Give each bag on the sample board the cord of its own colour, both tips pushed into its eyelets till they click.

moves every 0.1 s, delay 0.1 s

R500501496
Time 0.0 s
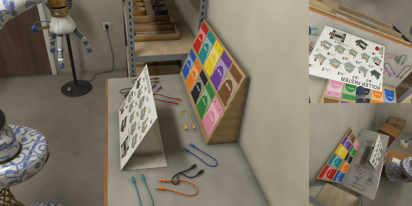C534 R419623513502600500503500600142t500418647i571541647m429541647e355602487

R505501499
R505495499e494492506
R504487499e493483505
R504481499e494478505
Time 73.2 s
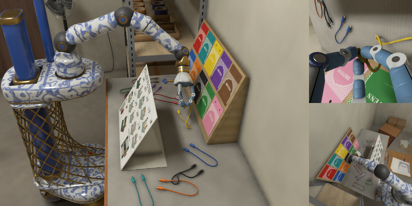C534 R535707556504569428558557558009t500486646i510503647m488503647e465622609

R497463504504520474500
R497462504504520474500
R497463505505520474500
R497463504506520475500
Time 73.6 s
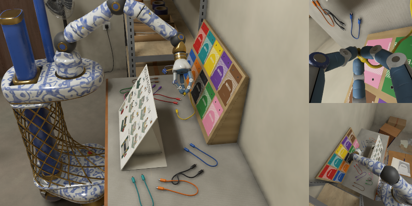C534 R534690558511571431590523538009t500486646i510503647m488503647e457608612

R498463505507520475500
R497463505507520475500
R497463504507520475500
R498463504508520475500
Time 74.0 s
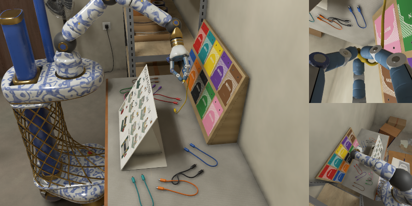C534 R533673560519573434598482508009t500486646i510503647m488504647e449598615

R497464505509521476500
R497464505510521476500
R498465506510520476500
R498470511510520477500
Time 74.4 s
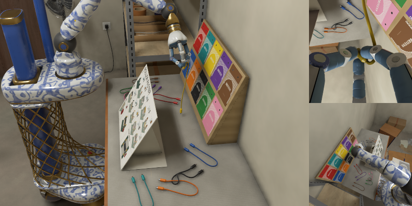C534 R532657563526573437581448473009t500486646i510503647m488504647e440590616

R498476517511520477500
R498483524512521477500
R497489529512521478500
R498494534513520478500
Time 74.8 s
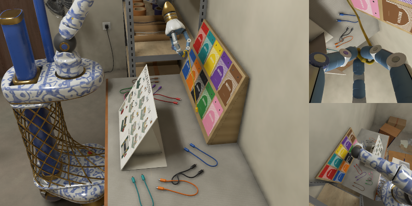C534 R531648572533574441546433442009t500486646i510503647m488504647e433585619

R498497536513521478500
R498497536514521478500
R499498536515520479500
R501498534516520479500
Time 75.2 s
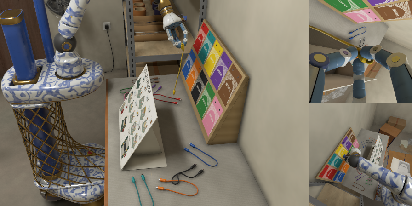C534 R531646588540573445501440420009t500486646i510503647m488504647e427582625

R505498531516521479500
R513499525516521480500e503504507
R520501518517520480500
R528502511518520481500
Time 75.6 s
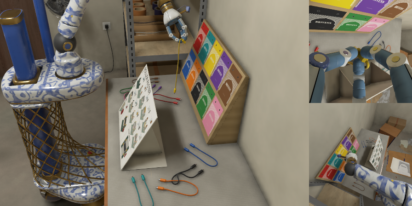C534 R535646600547573450459467415009t500486646i510503647m488504647e425582630

R533502507518520481500
R536503504518520481500
R537503503518519481500
R537505504515515485500
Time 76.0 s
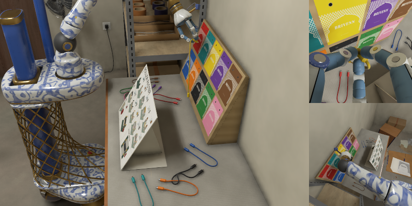C534 R550647604552572455430506429009t500486646i510503647m488504647e435589633

R536507503511510489500
R529508502506505494500
R519506502
R509503501
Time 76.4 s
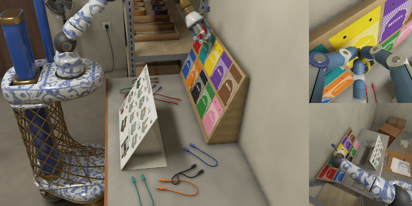C534 R564650606555572457423525442009t500486646i510503647m488504647e447599633

R503501500
hold
R500500499500500499500
hold
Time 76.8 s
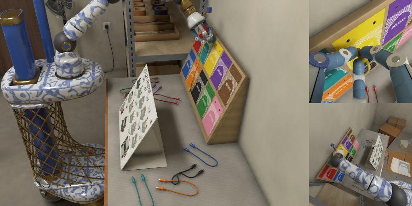C534 R565650606556571458423525441009t500486646i510503647m488504647e449601633

hold
hold
hold
hold
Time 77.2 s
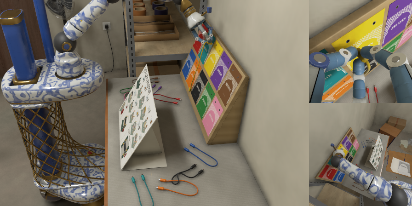C534 R565650606556571458423526441009t500486646i510503647m488504647e449601633

hold
hold
R503499501499501501500
R506499503499501502500
R508500503499501502500
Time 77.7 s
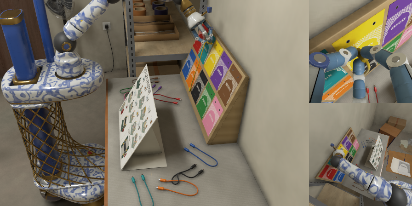C534 R565650606555571457423525442009t500486646i510503647m488504647e450602633

R508501501499502502500
R506502500
R504503500
R502503500
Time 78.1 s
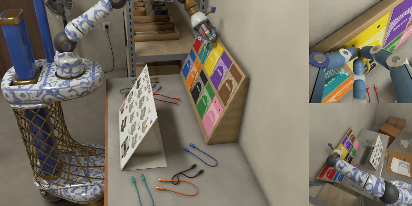C534 R569651607552572455421522443009t500486646i510503647m488504647e455608633

R502502500
R502502500
R502501500
hold
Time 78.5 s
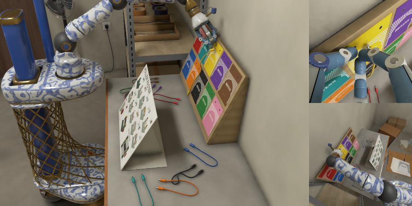C534 R570652607552572455421522443003t500486646i505502644m492504645e456609633

hold
hold
hold
hold
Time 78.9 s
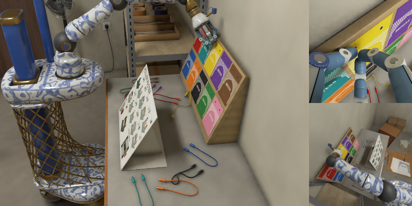C534 R570652607553572455421522443002t500486646i505502644m492504645e456610632

hold
hold
hold
hold
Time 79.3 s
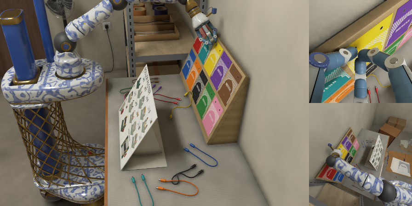C534 R570652607553572455421522443002t500486646i505502644m492504645e456610632

hold
hold
hold
hold
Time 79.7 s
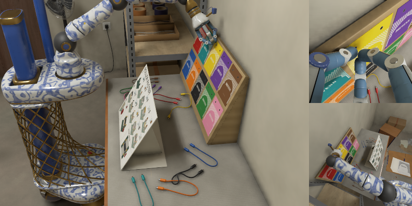C534 R570652607553572455421522443002t500486646i505502644m492504645e456610632

hold
hold
hold
hold
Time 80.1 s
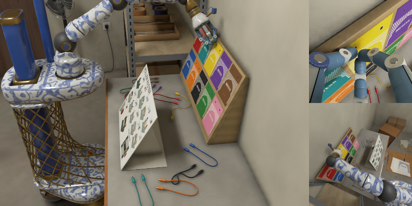C534 R570652607553572455421522443002t500486646i505502644m492504645e456610632

hold
hold
hold
hold
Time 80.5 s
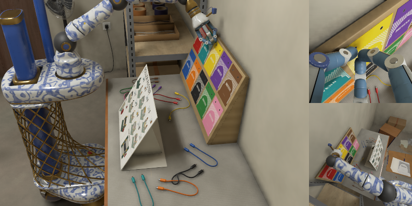C534 R570652607553572455421522443002t500486646i505502644m492504645e456610632

hold
hold
hold
hold
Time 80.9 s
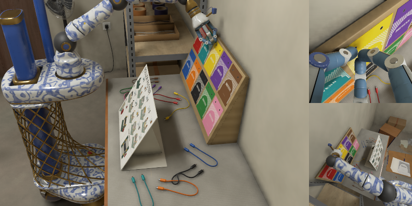C534 R570652607553572455421522443002t500486646i505502644m492504645e456610632

hold
hold
hold
hold
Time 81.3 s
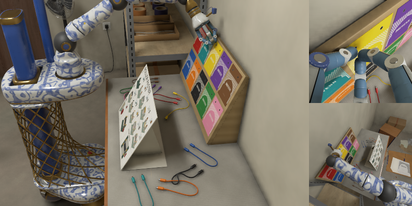C534 R570652607553572455421522443002t500486646i505502644m492504645e456610632

hold
hold
hold
hold
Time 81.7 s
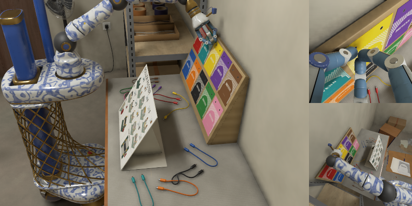C534 R570652607553572455421522443002t500486646i505502644m492504645e456610632

hold
hold
hold
hold
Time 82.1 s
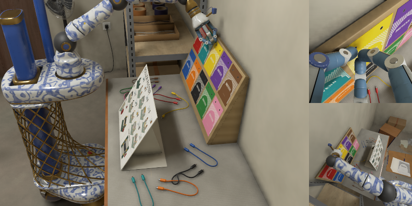C534 R570652607553572455421522443002t500486646i505502644m492504645e456610632

hold
hold
hold
hold
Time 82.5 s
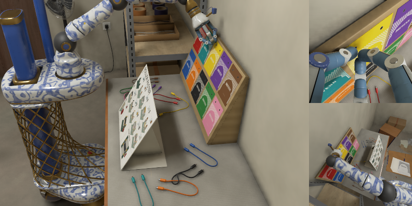C534 R570652607553572455421522443002t500486646i505502644m492504645e456610632

hold
hold
hold
hold
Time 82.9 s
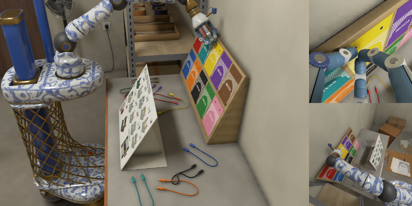C534 R570652607553572455421522443002t500486646i505502644m492504645e456610632

hold
hold
hold
hold
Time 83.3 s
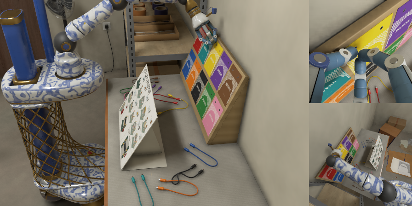C534 R570652607553572455421522443002t500486646i505502644m492504645e456610632

hold
hold
hold
hold
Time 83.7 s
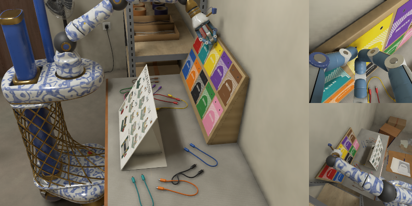C534 R570652607553572455421522443002t500486646i505502644m492504645e456610632

hold
hold
hold
hold
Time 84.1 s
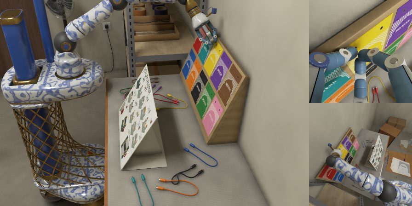C534 R570652607553572455421522443002t500486646i505502644m492504645e456610632

hold
hold
hold
hold
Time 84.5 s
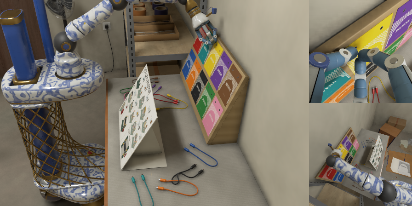C534 R570652607553572455421522443002t500486646i505502644m492504645e456610632

hold
hold
hold
hold
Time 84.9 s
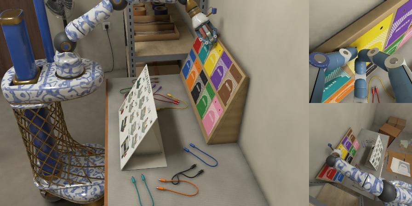C534 R570652607553572455421522443002t500486646i505502644m492504645e456610632

hold
hold
hold
hold
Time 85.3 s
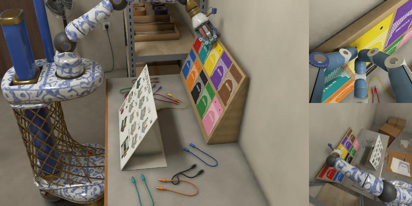C534 R570652607553572455421522443002t500486646i505502644m492504645e456610632

hold
hold
hold
hold
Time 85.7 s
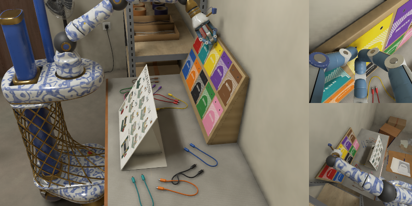C534 R570652607553572455421522443002t500486646i505502644m492504645e456610632

hold
hold
hold
hold
